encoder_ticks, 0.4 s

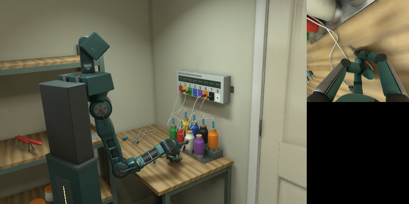R joints 42 6 111 59 -72 126, 493 -158 21, 51 16 -85, -81 -25 -53, 20, tips 0 29 107, 11 6 151, -11 6 151. Torso joints 596. Base. Camera -727 -948 755, 77 59 -25, 60 -80 -5
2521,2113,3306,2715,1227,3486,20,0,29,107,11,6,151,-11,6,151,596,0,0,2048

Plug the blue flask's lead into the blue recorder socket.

2521,2113,3305,2715,1227,3486,16,0,29,106,-9,-5,140,9,-5,140,596,0,0,2048
